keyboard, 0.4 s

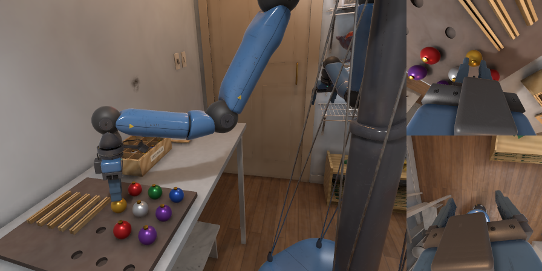R 632 396 1345, 3 94 34, 100 0 -9, 94. L -293 401 604, -11 99 -3, -28 0 96, 26. Base. Camera 477, -4 37 93, 100 9 0

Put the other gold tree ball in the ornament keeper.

L> f7
